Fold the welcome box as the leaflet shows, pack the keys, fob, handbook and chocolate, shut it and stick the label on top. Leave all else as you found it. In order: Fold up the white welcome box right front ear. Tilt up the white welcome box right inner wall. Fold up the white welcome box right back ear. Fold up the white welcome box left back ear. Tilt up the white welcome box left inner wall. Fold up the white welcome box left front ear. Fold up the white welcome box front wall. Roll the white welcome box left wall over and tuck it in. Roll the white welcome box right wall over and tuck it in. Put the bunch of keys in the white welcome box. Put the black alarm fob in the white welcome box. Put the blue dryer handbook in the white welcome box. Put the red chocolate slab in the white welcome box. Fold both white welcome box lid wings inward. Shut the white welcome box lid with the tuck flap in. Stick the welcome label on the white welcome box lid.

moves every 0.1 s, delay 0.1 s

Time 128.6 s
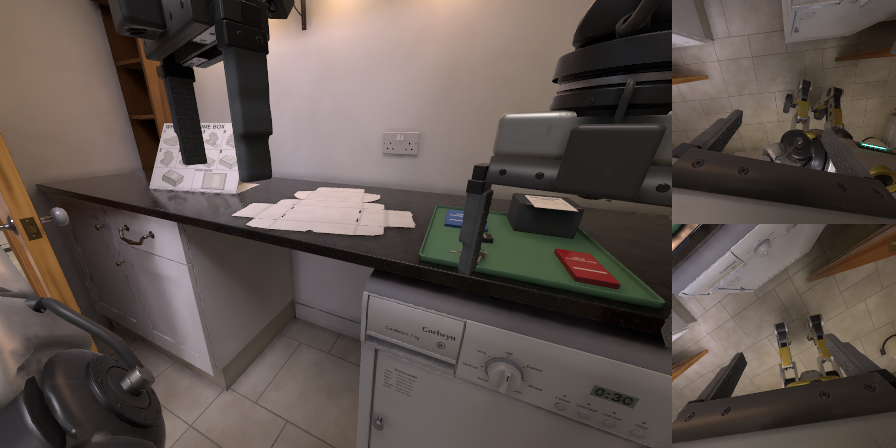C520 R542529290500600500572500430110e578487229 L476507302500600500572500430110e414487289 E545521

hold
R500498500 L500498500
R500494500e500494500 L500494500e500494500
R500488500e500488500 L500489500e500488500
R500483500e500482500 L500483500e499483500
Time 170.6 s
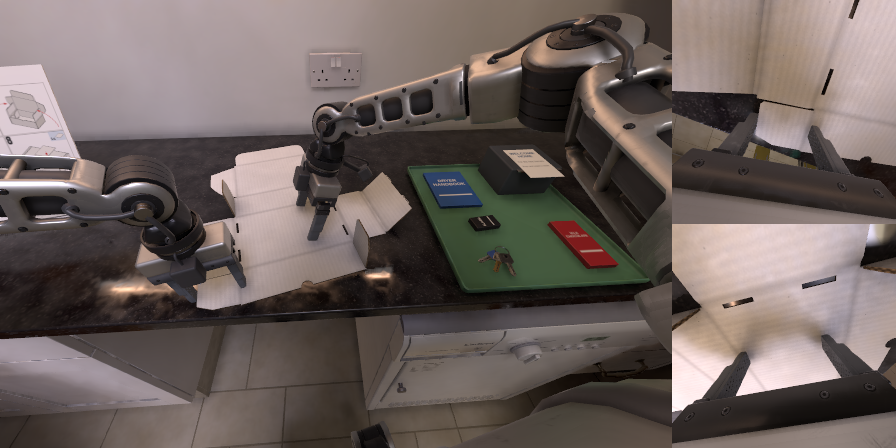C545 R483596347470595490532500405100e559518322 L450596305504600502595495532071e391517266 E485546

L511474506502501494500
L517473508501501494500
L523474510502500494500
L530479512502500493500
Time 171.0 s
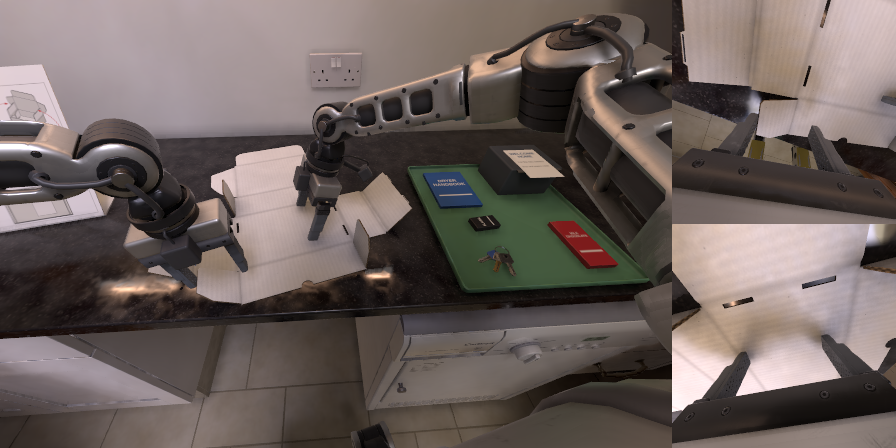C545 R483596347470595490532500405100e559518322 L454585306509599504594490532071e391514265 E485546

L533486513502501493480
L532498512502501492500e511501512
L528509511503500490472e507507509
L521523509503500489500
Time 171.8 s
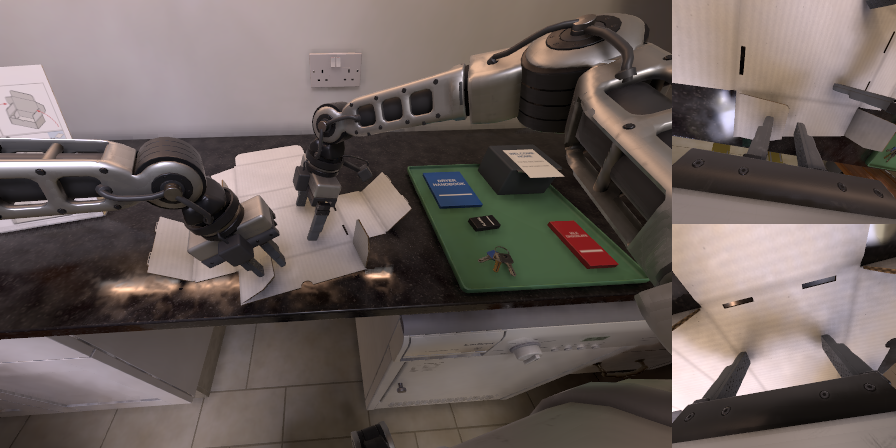C545 R483596347470595490532500405100e559518322 L472591312531595511590468530030e396520272 E485546

L499505502500500500500
L491485499498500504500
L481465496497500507500
L473456493496500510500e493468486
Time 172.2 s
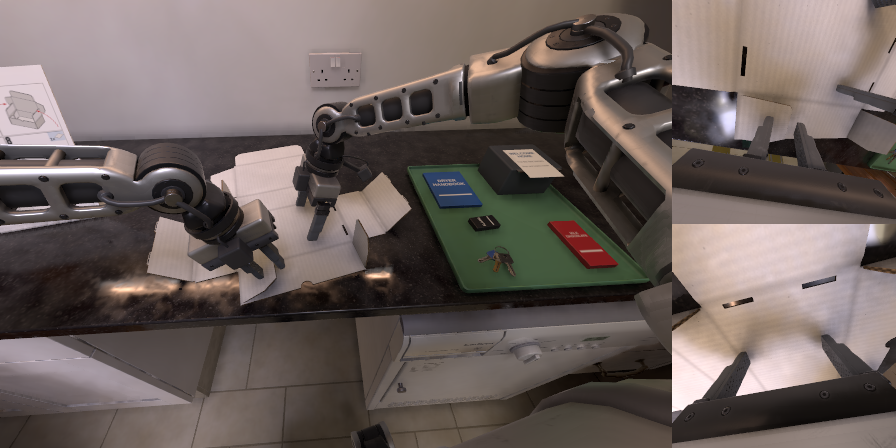C545 R483596347470595490532500405100e559518322 L472591312530595511590469530030e395521271 E485546

L469462492496499512508e495470486
L478476495496492508500e498478490
L488488497496485504509e499488494
L494496498497482502500e500493497
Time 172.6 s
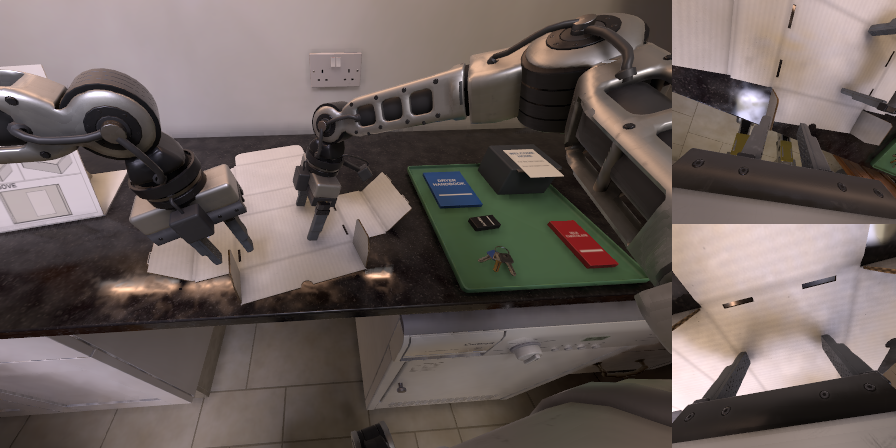C545 R483596347470595490532500405100e559518322 L461575308516599507590483539048e393509266 E485546

L494498499497481501508e499495497
L495502499497481501500e500495498
L495505499498481501509
L497507501498481501500
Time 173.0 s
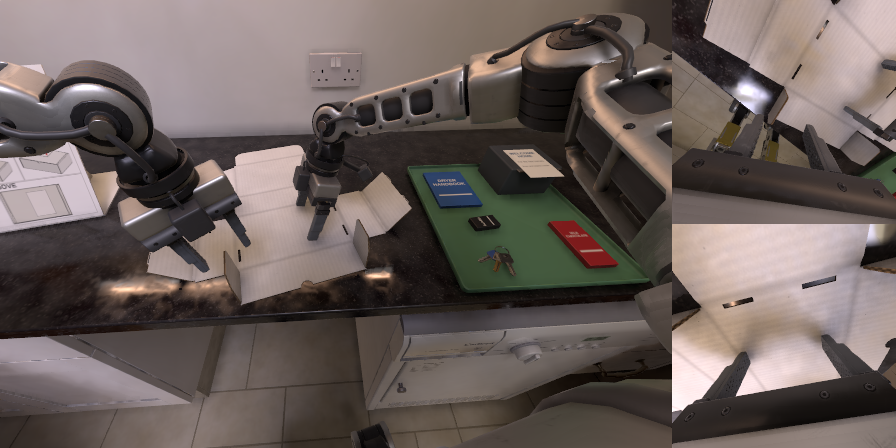C545 R483596347470595490532500405100e559518322 L459574307512599507576487563065e393507265 E485546

L497509502498481501509
L498509502497481501500
L499509501497481501508
L499509502498481501500
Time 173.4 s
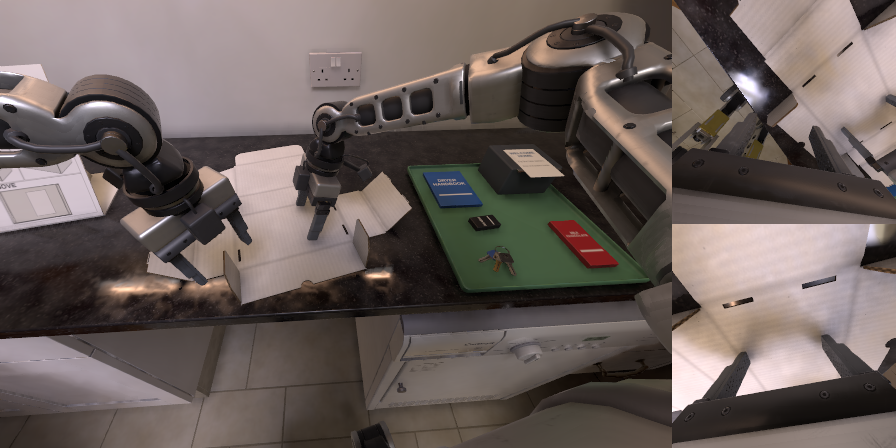C545 R483596347470595490532500405100e559518322 L458577307508599507556490582082e394506265 E485546

L499509502498481501505
L499509502498481500500e504497503
L499509502497481500500
L499508501497482501500
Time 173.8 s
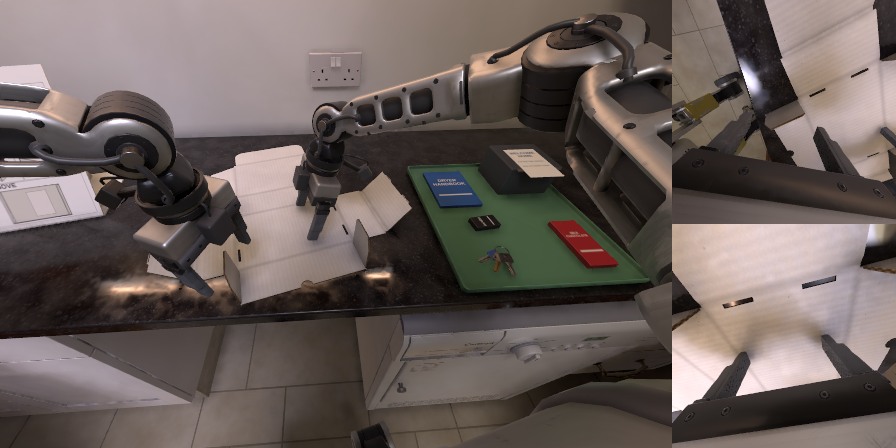C545 R483596347470595490532500405100e559518322 L457580306505600506530493595087e395506267 E485546

L499508501498482501500
L499509502498481501500
L499509502497481501500
L499508502497481501500
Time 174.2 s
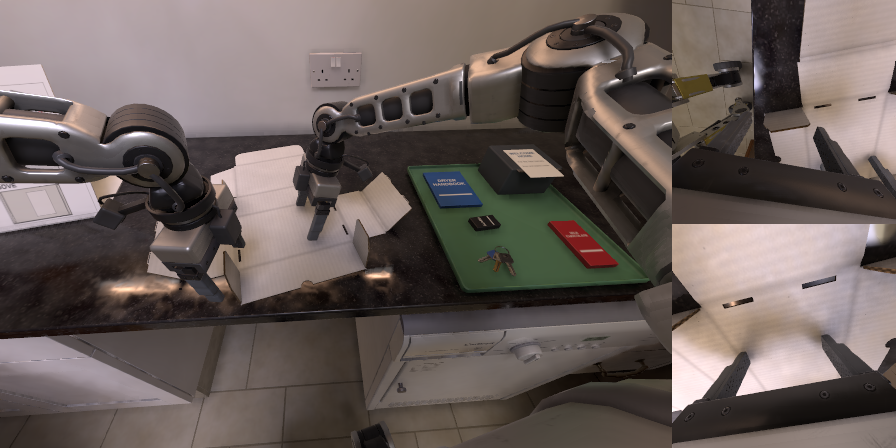C545 R483596347470595490532500405100e559518322 L457584306502600504503496600087e397506269 E485546

L499508501498481501500
L499509501498481501500
L499509502498482501500
L499508502498489500500e504499503
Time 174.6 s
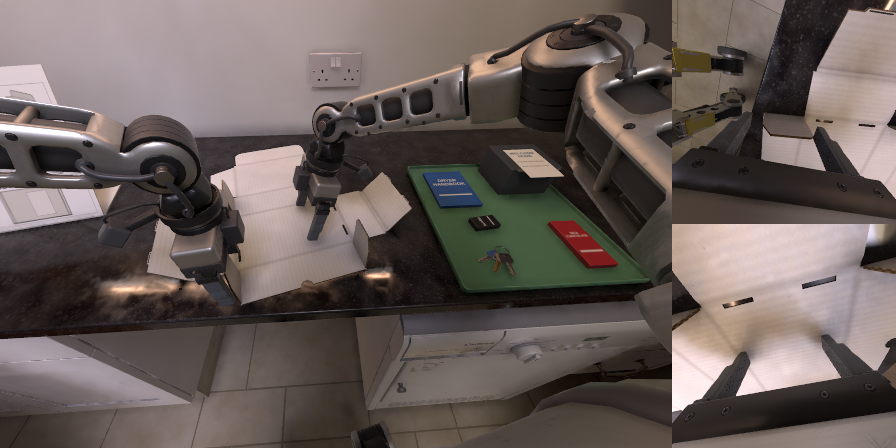C545 R483596347470595490532500405100e559518322 L457587306500600501475499597087e399507271 E485546

L500508502499496500500
L500508502500499500500
L499508503
L498505507
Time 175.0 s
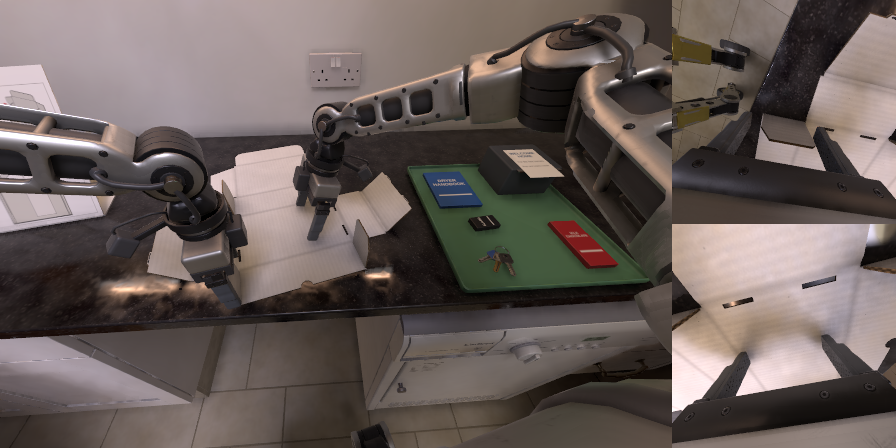C545 R483596347470595490532500405100e559518322 L457590306500600500468500595087e400507272 E485546

L497502511
L497501508
hold
hold
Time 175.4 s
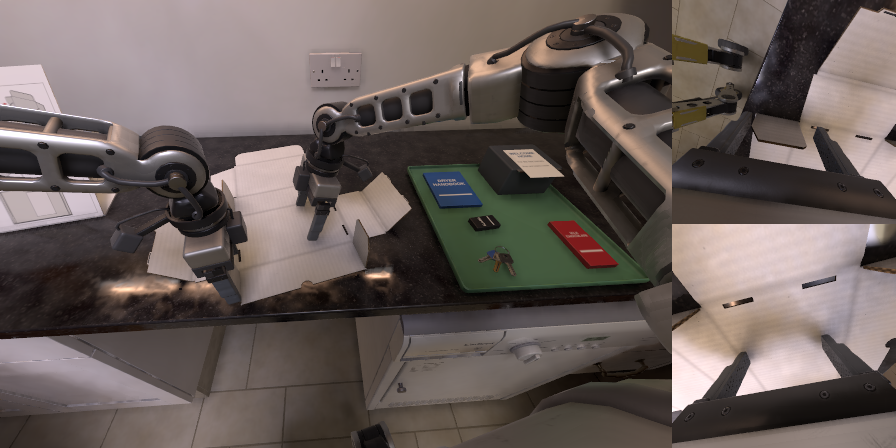C545 R483596347470595490532500405100e559518322 L456590308500600500468500595087e401508273 E485546

hold
L499499505
L498496507
L498492509500500499500
L497490510501500498500
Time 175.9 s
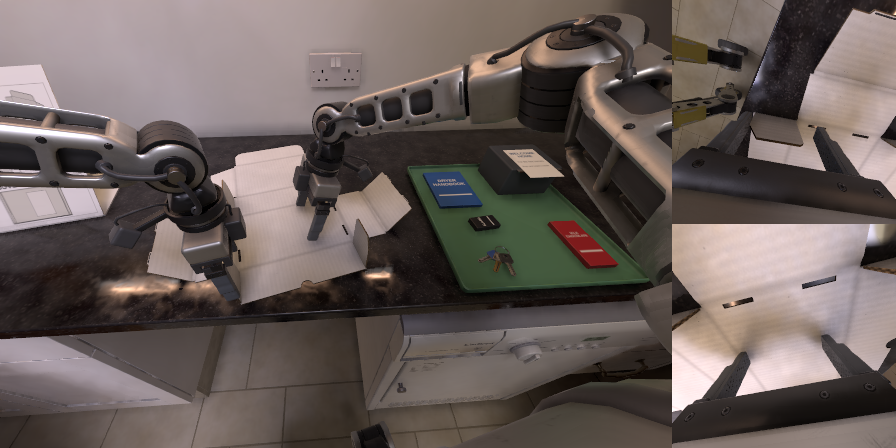C545 R483596347470595490532500405100e559518322 L456589309500600500468500595087e400508273 E485546

L496488512501500497500
L495488514501500497500
L494488518501500496500
L493489520502500496500
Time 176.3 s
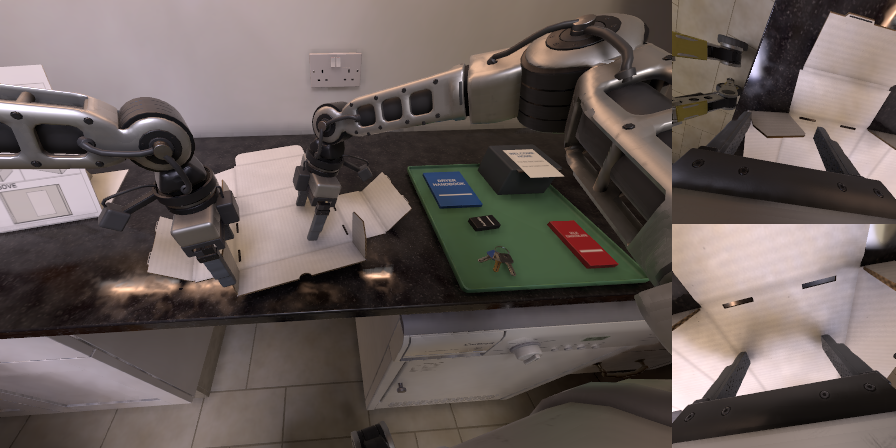C545 R483596347470595490532500405100e559518322 L455584313504600501468501595087e399507271 E485546

L493491522502500497500
L493494522502499497500
L493497521502499497500
L496499518502500498500
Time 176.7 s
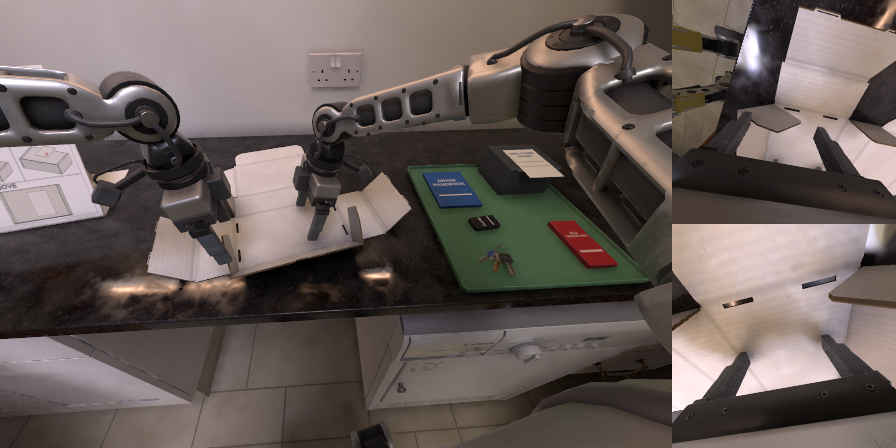C545 R483596347470595490532500405100e559518322 L452579320510599503468501595087e398508270 E485546

L515497507504500500500
L534495495506500502491
L541500488506500504500e522484511
L538508486504500505492e527486514
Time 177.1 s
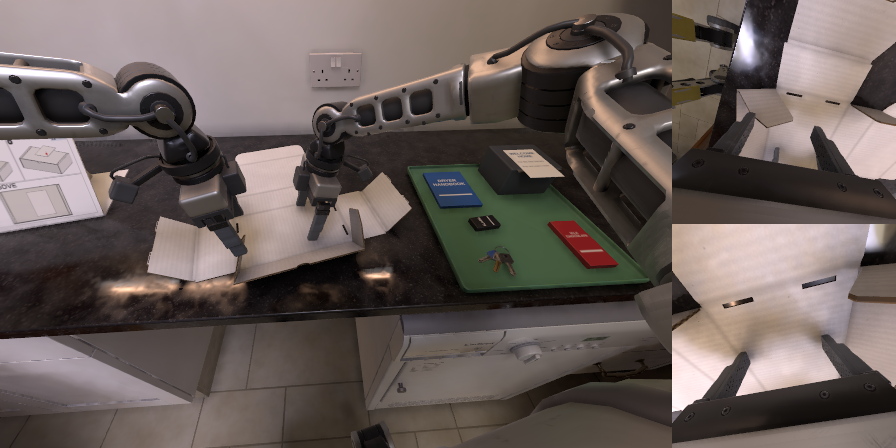C545 R483596347470595490532500405100e559518322 L461577320509599509468495595078e400506272 E485546

L535512485503499505500
L533514486503499505500
L523526486504500504500
L511535487505500503500
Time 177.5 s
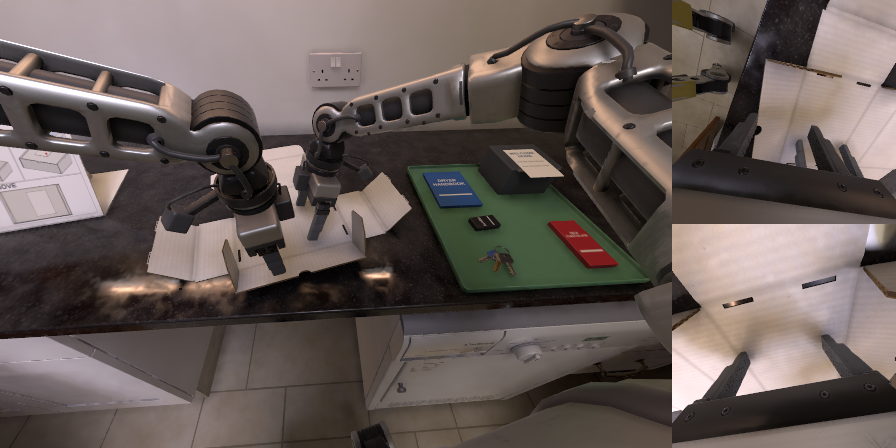C545 R483596347470595490532500405100e559518322 L474581315502599513468488594070e413501278 E485546

L503526492
L500510498
hold
hold
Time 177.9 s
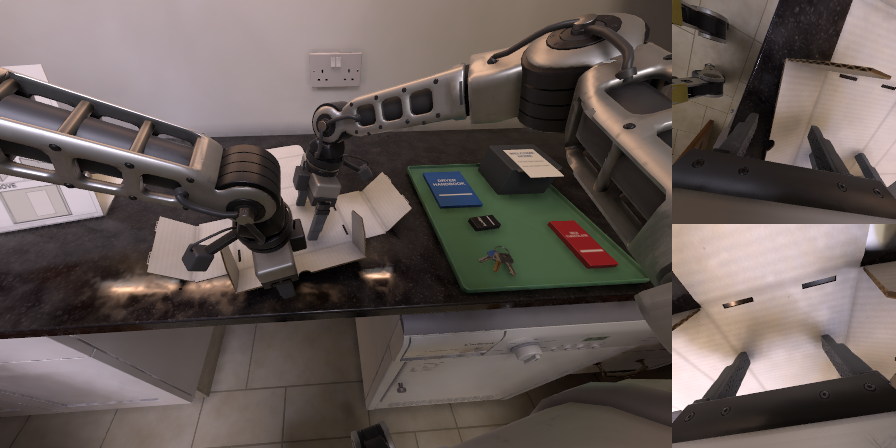C545 R483596347470595490532500405100e559518322 L478591310499598518468482593070e417504282 E485546

L500507505502500500500
L500512508503500501500
L499510509503500501500
L497503511503500501500
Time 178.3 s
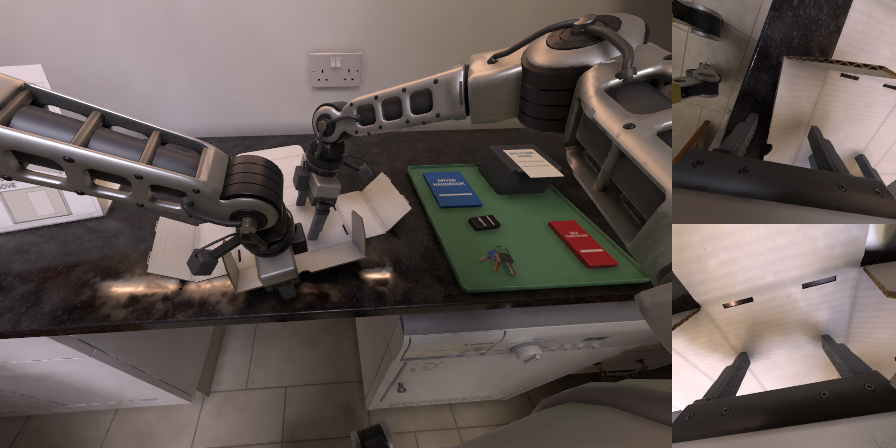C545 R483596347470595490532500405100e559518322 L478593312498598521468479593070e418505282 E485546

L495493512503501498500
L495484512503501495500
L494478515502502489500e474493484
L492476519499503485500e466501481
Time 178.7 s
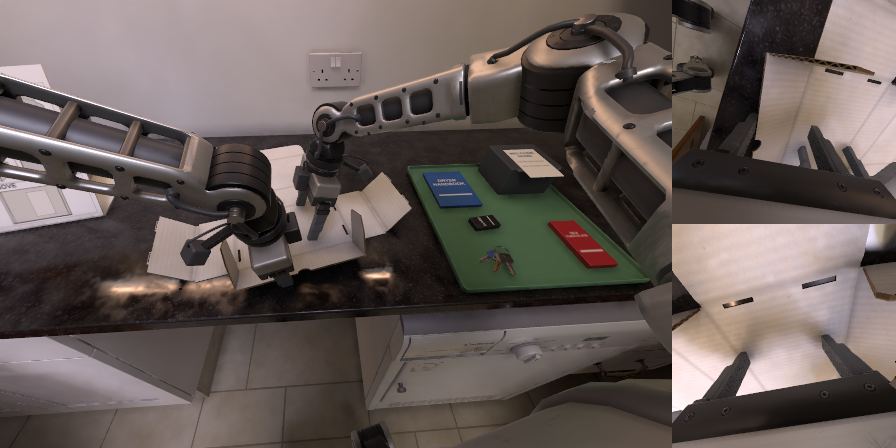C545 R483596347470595490532500405100e559518322 L476590315501597525468476592070e415504281 E485546

L490480523496503484500e468511484
L489488525493502485500
L490497526490501490500
L491507524488500494500
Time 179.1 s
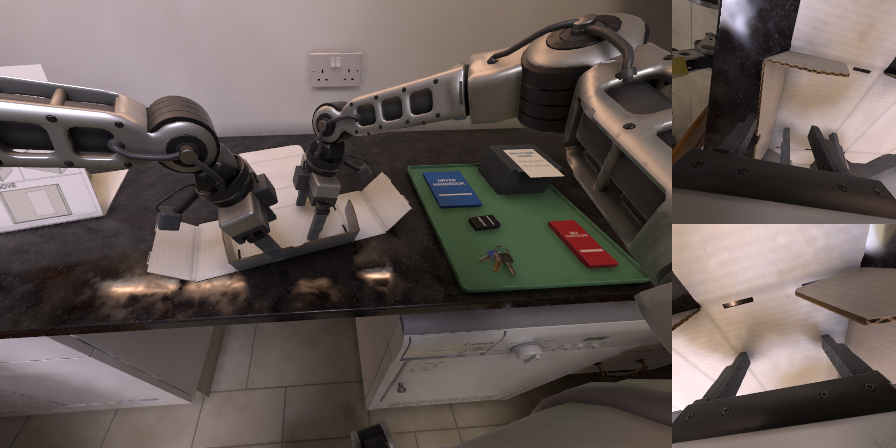C545 R483596347470595490532500405100e559518322 L472581324525595518467490594071e403507274 E485546

L495523516490500496500
L498536508493500497500
L499543503495500498500
R502516501501500499491 L500542501497500499500
